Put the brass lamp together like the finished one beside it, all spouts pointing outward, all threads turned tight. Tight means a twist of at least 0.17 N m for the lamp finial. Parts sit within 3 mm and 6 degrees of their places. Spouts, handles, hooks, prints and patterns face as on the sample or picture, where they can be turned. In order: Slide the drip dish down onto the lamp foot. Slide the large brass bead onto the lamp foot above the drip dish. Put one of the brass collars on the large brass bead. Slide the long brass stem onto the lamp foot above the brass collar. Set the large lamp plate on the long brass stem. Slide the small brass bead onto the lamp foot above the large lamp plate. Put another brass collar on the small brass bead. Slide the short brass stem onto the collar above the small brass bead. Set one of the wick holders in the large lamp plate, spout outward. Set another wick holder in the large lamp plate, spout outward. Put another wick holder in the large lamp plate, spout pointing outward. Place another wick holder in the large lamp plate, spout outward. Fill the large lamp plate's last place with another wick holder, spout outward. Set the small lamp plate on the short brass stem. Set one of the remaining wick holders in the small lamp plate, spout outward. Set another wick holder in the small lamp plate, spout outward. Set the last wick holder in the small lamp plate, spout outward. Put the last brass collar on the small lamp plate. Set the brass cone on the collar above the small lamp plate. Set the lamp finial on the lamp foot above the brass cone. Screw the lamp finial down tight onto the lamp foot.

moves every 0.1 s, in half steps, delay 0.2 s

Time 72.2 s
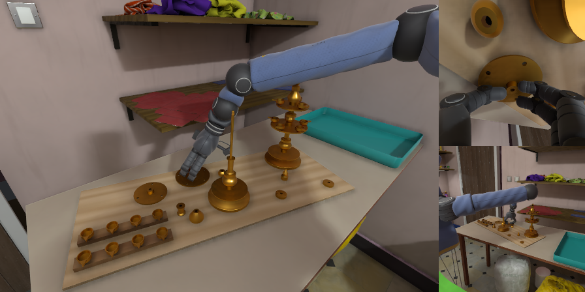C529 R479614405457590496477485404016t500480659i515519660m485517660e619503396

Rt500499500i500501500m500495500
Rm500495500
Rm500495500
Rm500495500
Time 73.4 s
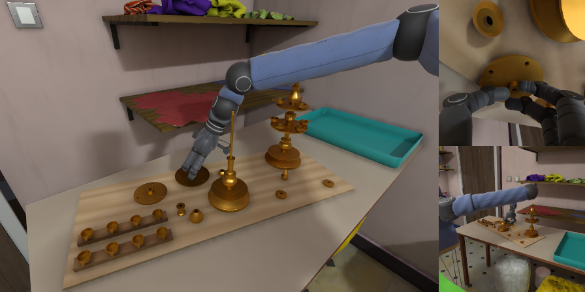C529 R479612405457590496477485404002t500485658i515521661m485498653e619501395

R500482500
Rt500519488i500476488m500494498
Ri500475487m500494497
hold
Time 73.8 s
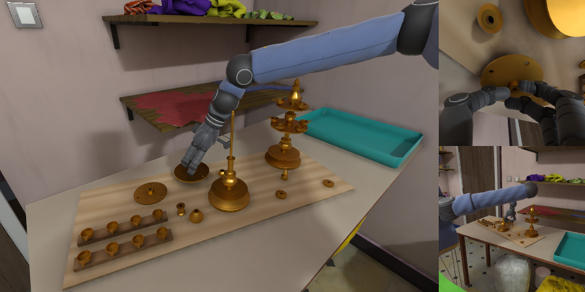C529 R479608405456590496477485404001t500485660i515520662m485498655e620499395

R502480495t500520486i500474486m500493496
R504456492500498500500
R511430488500490500500
R520410478501482497500e521456488
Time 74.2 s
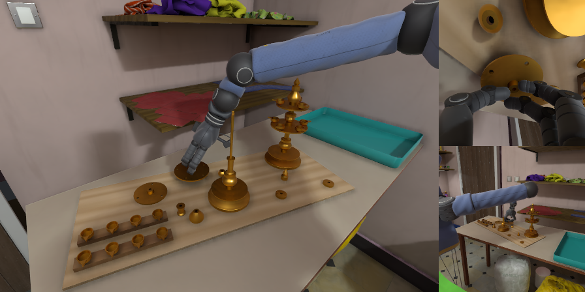C529 R480603404456590495479485403001t500485660i515520663m485497656e621497394

R525398474502476499500e526446484
R528396471500472500500e526448482
R529398473499470498500e521450482
R525396476499466498500e515450482
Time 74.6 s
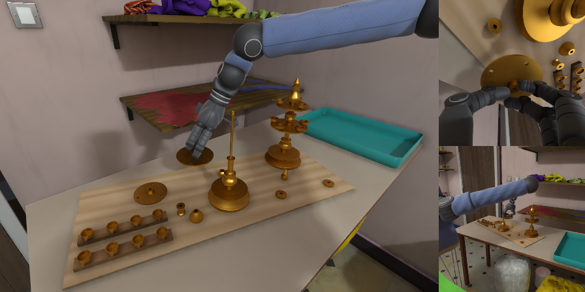C529 R484584400457590489494485401001t500485660i515520663m485497656e627486391

R522394479499466498500e506448481
R520392484499466498500e499444479
R521392488499464498500e495444479
R524390489499464498500e493440475
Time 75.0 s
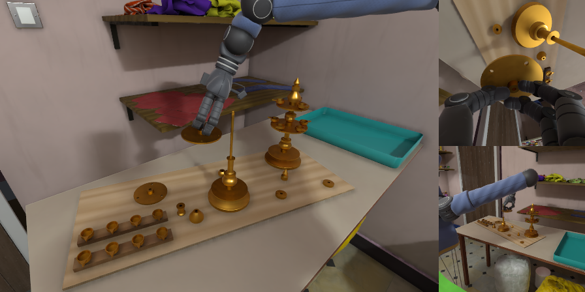C529 R490563395461590479518485403001t500485660i515520663m485497656e630475386

R533400480499468498500e501440472
R545412465499470498500e516448473
R555430451499474498500e532462476
R561454440499478498500e544478480
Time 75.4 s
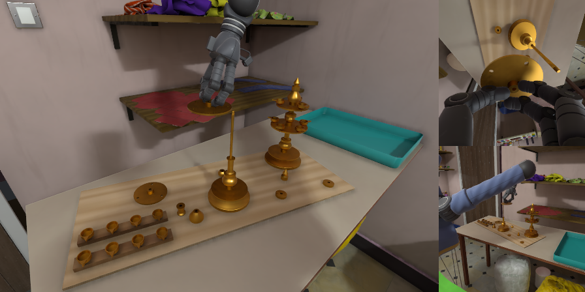C529 R497542391468590470541485410001t500485660i515520663m485496656e632462380

R554484443499484498500e545496488
R538512457e535512498
R521520476
R509510488t500520486i500474484
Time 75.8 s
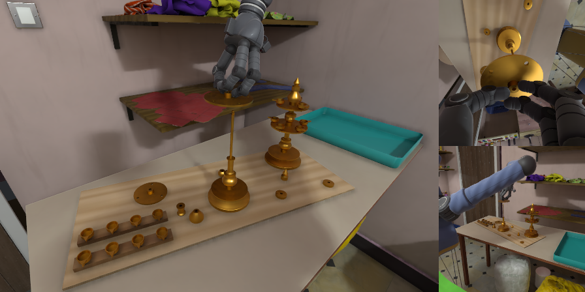C529 R508538380471590467551485415001t500485660i515520663m485496656e641460377

hold
hold
hold
hold
hold
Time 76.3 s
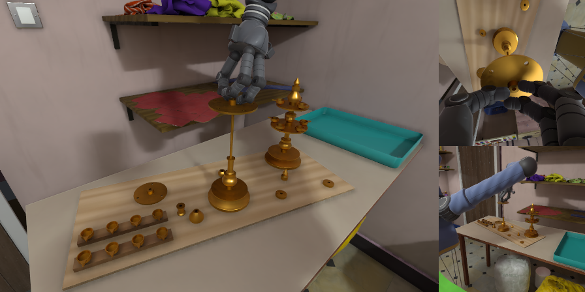C529 R510540378472590467551485415001t500485660i515520663m485496656e642461378

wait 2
R504502499
R504510501
R501512497
R498510494
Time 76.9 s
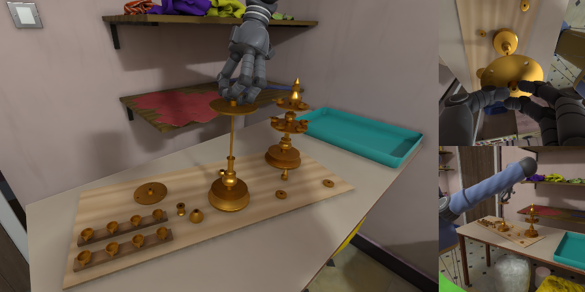C529 R510542379472590467551485415001t500485660i515520663m485496656e643462378

R498506494
R499502496
R499502496
hold
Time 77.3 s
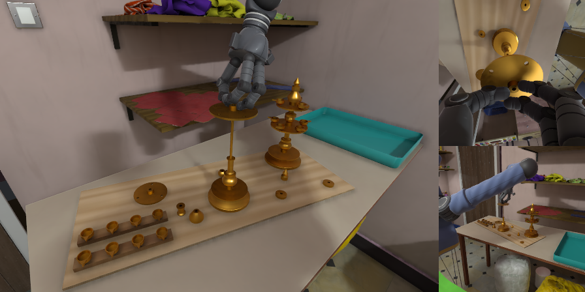C529 R510544379472590467551485415001t500485660i515520663m485496656e643463379

R501498497
hold
hold
hold
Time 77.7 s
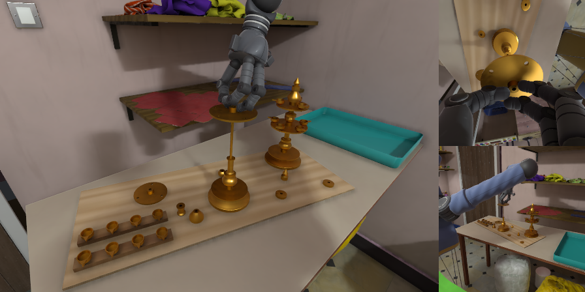C529 R510545379472590467551485415001t500485660i515520663m485496656e643464379

R499516496
R499540496500498500500
R499560496500494500500e496526514
R499570498500490500500t500520487i500473483e490524514
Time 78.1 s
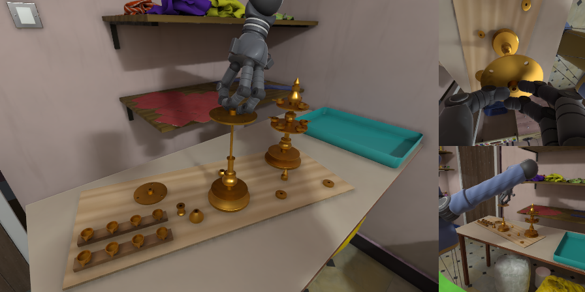C529 R510549378472590466552485416001t500485660i515520663m485496656e642466380

R499574498e491530516
R499574496
R501568497
R501558497
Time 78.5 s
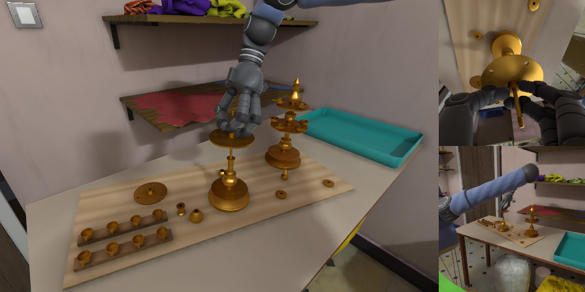C529 R510566378474590465555484418000t500485661i515520663m485496656e640472383

R501542496
R499526496
R499510498
R499500498
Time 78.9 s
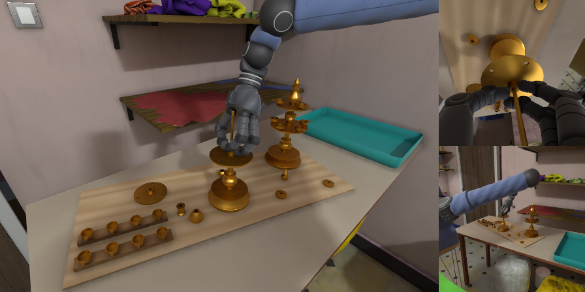C529 R510577378474590465555484418000t500485661i515520663m485496656e640478386

hold
hold
R499498498t500515490i500479488m500495496
Rt500505497i500492497m500498499
Rt500499500i500501500m500501500
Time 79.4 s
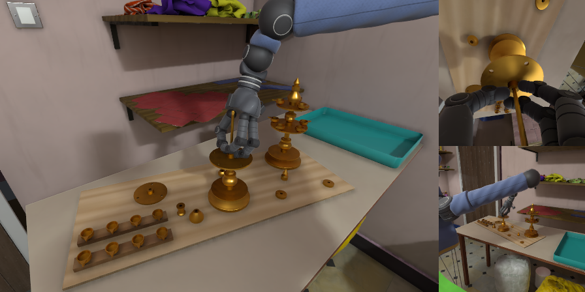C529 R510578378474590465555485418000t500485661i515520663m485496656e640479386

Rt500498500i500502500m500502500
Rt500496500i500504500m500504500
Rt500495500i500504500m500505500
Rt500489500i500510498m500521502
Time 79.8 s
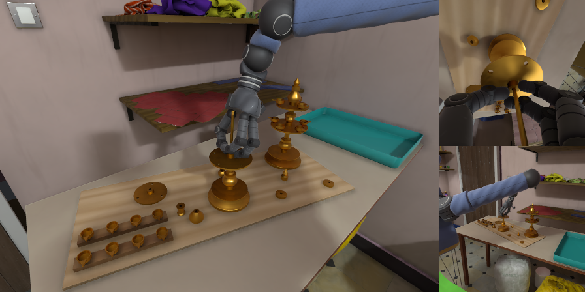C529 R510578378474590465555485418004t500484661i515521663m485498656e640479386

Rt500491499i500509498m500520503
Rt500495498i500505498m500520503
Ri500498499m500511502
Ri500494499
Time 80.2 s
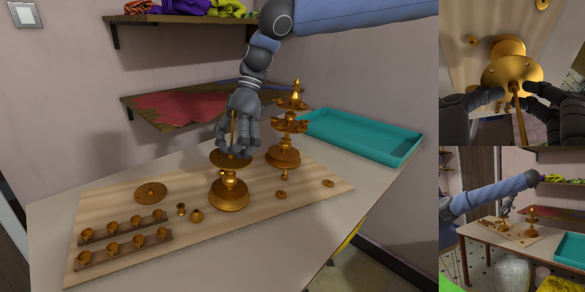C529 R510578378474590465555484418027t500473660i515530661m485516658e639479386

hold
Rm500501501
hold
hold
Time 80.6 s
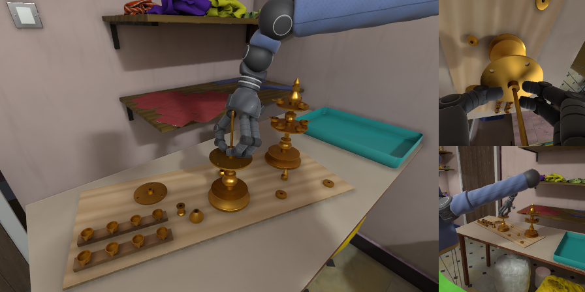C529 R510578378474590465555484418029t500473659i515525660m485524660e640479386

R504484501t500496500i500504500m500505500e507492495
R512472504e514488493
R525464504501498502500i500504500e524488489
R532468508501494502500
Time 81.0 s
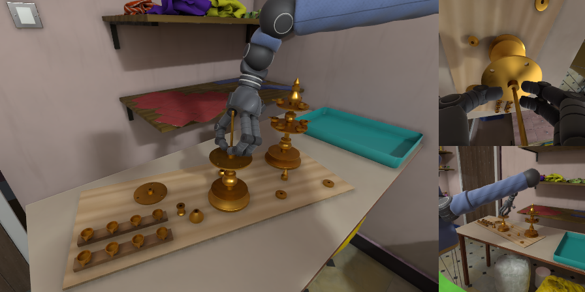C529 R511575379473590465555485418034t500471659i515527660m485527660e641477385

R527492529500488500500
R515520554499484498500
R493528577500480500500
R480526586500476500500
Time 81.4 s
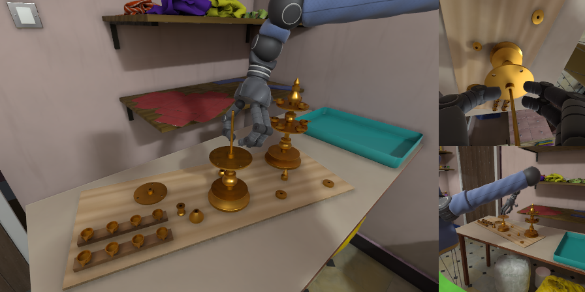C529 R517574386475590463562485423037t500470659i515529660m485529660e642475384

R474532583502474499500e405490513
R472544571503476501500e404510517
R470564542503476501500e417538523
R468582511503478501500
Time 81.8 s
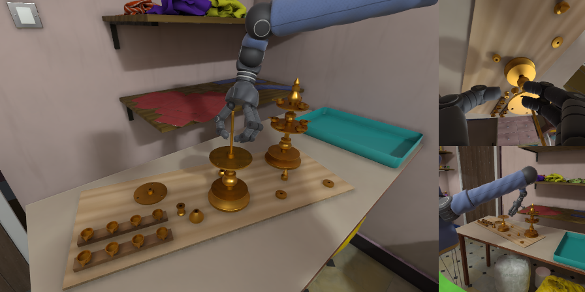C529 R512582404482589458575485436037t500470659i515529660m485529660e624475387

R471586491502482499500
R479578482500486500500
R486566484501492502500
R493552487503496501500
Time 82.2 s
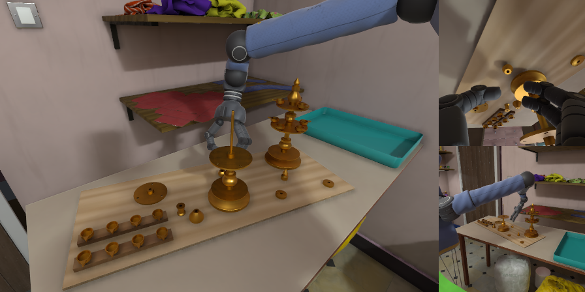C529 R506600405488589456584485447037t500469659i515529660m485529660e611484391

R497526492
R499506496
hold
hold
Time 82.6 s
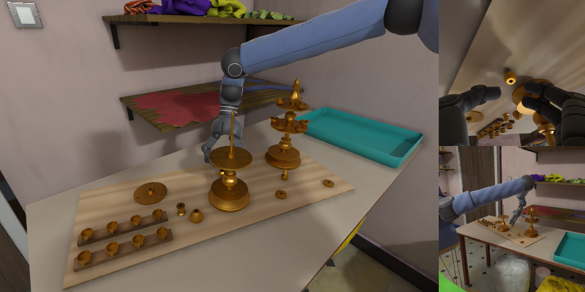C529 R505607404488589456585486449037t500469659i515529660m485529660e609488393

R501518497
R501536497
R501536497
R499524496
R499512496
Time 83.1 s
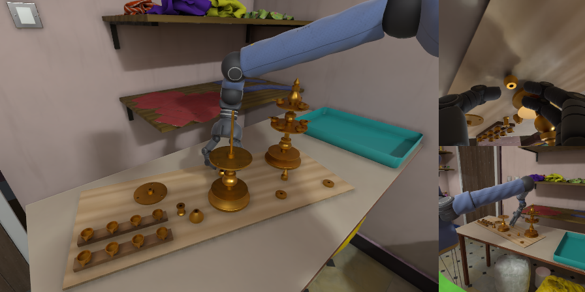C529 R506613404488589456585486449037t500469659i515529660m485529660e608492394

hold
hold
Rt500506500i500496500m500496500
Rt500507500i500495500m500495500
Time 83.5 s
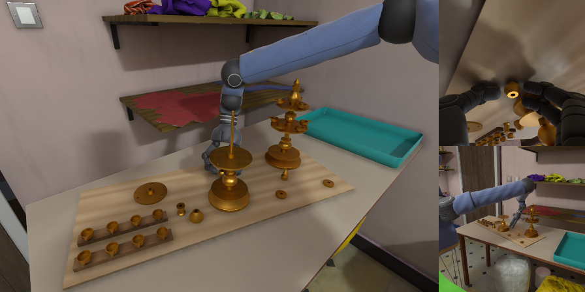C529 R506615404488589456585486449037t500470659i515529660m485529660e608493394

Ri500495500m500495500
Ri500495500m500495500
Ri500495500m500495500
Rt500502500i500495500m500495500
